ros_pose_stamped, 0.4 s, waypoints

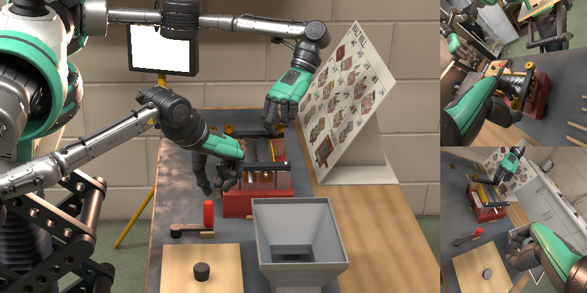R 415 -270 203, 0 0 -100, 82 57 0, 18, tips 15 31 124, 23 63 125, 6 64 125, -10 40 66, -21 39 60. L 571 69 147, 0 -1 -100, 71 71 -1, 31, tips 15 -24 124, 24 -70 126, 6 -69 126, -10 -41 62, -22 -40 55. Base. Camera 386 -1298 858, 3 87 -49, 100 -4 0
right_pose: {position: {x: 0.4146, y: -0.2699, z: 0.2026}, orientation: {x: -0.466, y: -0.885, z: 0.000, w: 0.002}}
right_gripper: {position: 0.0178}
right_thumb: {thumb_x: 0.0152, thumb_y: 0.0308, thumb_z: 0.1243}
right_index: {index_x: 0.0234, index_y: 0.0634, index_z: 0.1249}
right_middle: {middle_x: 0.0057, middle_y: 0.0637, middle_z: 0.1250}
right_ring: {ring_x: -0.0101, ring_y: 0.0402, ring_z: 0.0659}
right_little: {little_x: -0.0211, little_y: 0.0388, little_z: 0.0595}
left_pose: {position: {x: 0.5711, y: 0.0685, z: 0.1473}, orientation: {x: 0.382, y: 0.924, z: -0.006, w: 0.000}}
left_gripper: {position: 0.0311}
left_thumb: {thumb_x: 0.0149, thumb_y: -0.0239, thumb_z: 0.1245}
left_index: {index_x: 0.0236, index_y: -0.0704, index_z: 0.1260}
left_middle: {middle_x: 0.0061, middle_y: -0.0695, middle_z: 0.1255}
left_ring: {ring_x: -0.0100, ring_y: -0.0406, ring_z: 0.0618}
left_little: {little_x: -0.0216, little_y: -0.0396, little_z: 0.0548}
base: {forward: 0.0000, left: 0.0000, turn_left: 0.000}

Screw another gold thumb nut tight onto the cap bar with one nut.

right_pose: {position: {x: 0.4146, y: -0.2696, z: 0.2029}, orientation: {x: -0.466, y: -0.885, z: 0.000, w: 0.002}}
right_gripper: {position: 0.0183}
right_thumb: {thumb_x: 0.0152, thumb_y: 0.0313, thumb_z: 0.1243}
right_ring: {ring_x: -0.0102, ring_y: 0.0402, ring_z: 0.0660}
right_little: {little_x: -0.0216, little_y: 0.0387, little_z: 0.0599}
left_pose: {position: {x: 0.5715, y: 0.0682, z: 0.1465}, orientation: {x: 0.084, y: 0.996, z: -0.006, w: -0.003}}
left_thumb: {thumb_x: 0.0145, thumb_y: -0.0234, thumb_z: 0.1245}
left_index: {index_x: 0.0238, index_y: -0.0699, index_z: 0.1250}
left_middle: {middle_x: 0.0066, middle_y: -0.0697, middle_z: 0.1255}
left_ring: {ring_x: -0.0099, ring_y: -0.0404, ring_z: 0.0646}
left_little: {little_x: -0.0216, little_y: -0.0395, little_z: 0.0572}
